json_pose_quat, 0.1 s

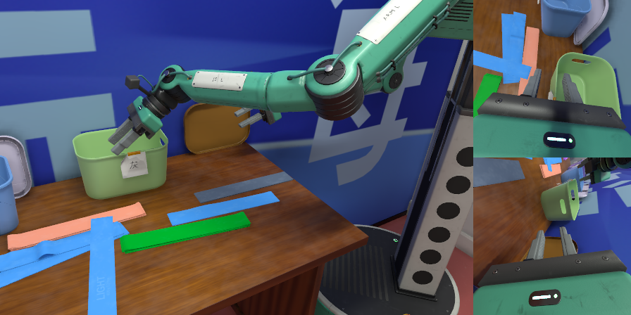R 543 161 149, 70 61 -36, 33 17 93, 29. L 778 472 171, 62 42 -67, 62 -78 8, 40. Camera 313 1194 593, 20 -86 -48, -97 -25 5
{"right": {"position": [0.543, 0.161, 0.149], "rotation": [0.209, 0.376, 0.735, 0.524], "gripper": 0.029}, "left": {"position": [0.778, 0.472, 0.171], "rotation": [0.100, -0.858, -0.313, -0.395], "gripper": 0.040}}

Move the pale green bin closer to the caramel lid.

{"right": {"position": [0.549, 0.171, 0.147], "rotation": [0.229, 0.343, 0.752, 0.514]}, "left": {"position": [0.798, 0.469, 0.167], "rotation": [0.114, -0.856, -0.330, -0.381]}}
